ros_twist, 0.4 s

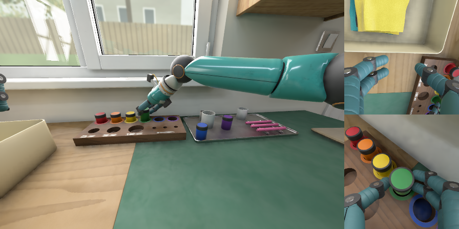R 651 -5 72, 55 49 -68, 68 -74 1, 32, tips 0 -25 145, 12 25 146, -12 24 146. L 446 264 163, 18 -1 -98, 98 0 18, 42, tips 0 30 145, 12 -29 147, -12 -29 147. Base. Head -12 22. Camera 199 -19 233, 91 -19 -37, -21 -98 0

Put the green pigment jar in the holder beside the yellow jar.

right_twist: {linear: {x: 0.001, y: 0.000, z: -0.019}, angular: {x: 0.00, y: 0.00, z: 0.00}}
right_gripper: {position: 0.018}
right_thumb: {thumb_x: 0.000, thumb_y: 0.000, thumb_z: 0.000}
right_index: {index_x: 0.000, index_y: 0.000, index_z: 0.000}
right_middle: {middle_x: 0.000, middle_y: 0.000, middle_z: 0.000}
left_twist: {linear: {x: 0.000, y: 0.000, z: 0.000}, angular: {x: 0.00, y: 0.00, z: 0.00}}
left_gripper: {position: 0.042}
left_thumb: {thumb_x: 0.000, thumb_y: 0.000, thumb_z: 0.000}
left_index: {index_x: 0.000, index_y: 0.000, index_z: 0.000}
left_middle: {middle_x: 0.000, middle_y: 0.000, middle_z: 0.000}
cmd_vel: {linear: {x: 0.000, y: 0.000}, angular: {z: 0.000}}
head: {pan: 0.00, tilt: 0.00}
